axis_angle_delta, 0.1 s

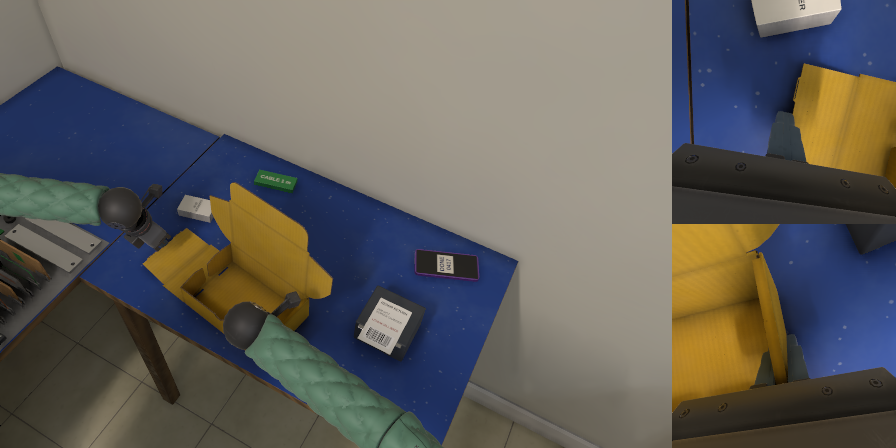R 698 -74 22, 49 -3 -87, -5 -100 0, 9. L 714 322 21, 33 0 -94, -6 -100 -2, 0. Base. Camera 247 -460 1154, 53 33 -78, 57 -82 5

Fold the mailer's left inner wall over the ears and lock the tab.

right position: 0.2 0.0 -1.0; rotation: 0.04 -0.99 -0.11 2.8; gripper: 0.6
left position: -0.1 -0.7 1.0; rotation: -0.66 -0.24 0.71 2.8; gripper: 0.0
base: 0.0 0.0 0.0
